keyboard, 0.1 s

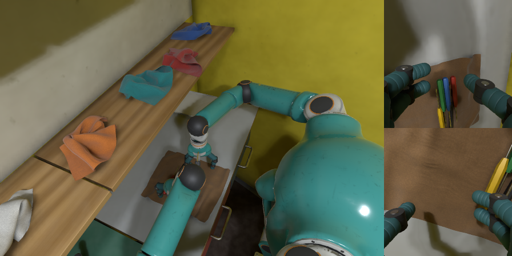R -22 785 548, 0 100 -1, -100 0 5, 68, tips 0 -48 146, 12 36 147, -12 39 147. L -139 726 374, -43 88 20, -75 -47 47, 38, tips 0 27 145, 12 -28 146, -12 -28 146. Base. Camera 1659, -5 71 70, 100 7 0

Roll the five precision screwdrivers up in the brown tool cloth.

R> a1 w2 q4 x15 thumb 0 3 0 L> a2 f2 w2 l1 z4 thumb 0 1 1
